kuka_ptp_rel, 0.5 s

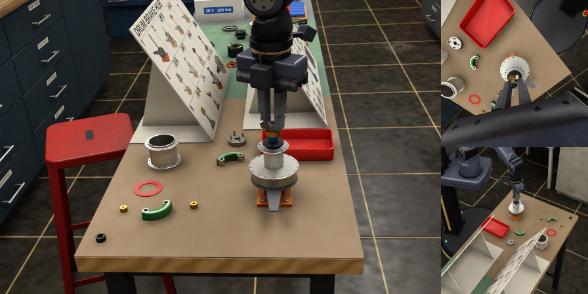R joints 35 33 84 0 62 101, 437 -268 152, 1 -1 -100, -69 72 -1, 16. Torso joints 518. Camera 682 545 573, -16 -86 -48, -97 22 -7

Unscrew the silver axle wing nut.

PTP_REL {A1 -0.01, A2 0.00, A3 -0.03, A4 0.18, A5 -0.03, A6 -64.64}
GRIP(0.3)
